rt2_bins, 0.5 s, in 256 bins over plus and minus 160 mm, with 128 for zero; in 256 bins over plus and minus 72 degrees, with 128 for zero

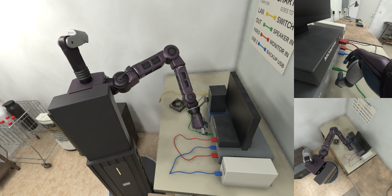R -169 -537 938, -23 -47 -85, -88 48 -3, 17, tips 14 19 90, 14 60 91, 5 37 63, -8 34 55, -18 33 50. Base. Camera -642 -239 1632, 79 -4 -62, -19 -97 -18

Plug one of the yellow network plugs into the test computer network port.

0 206 151 130 125 115 80 200 128 128 128 128 128 128 128 128 128 128 128 128 128 128 128 128 128 128
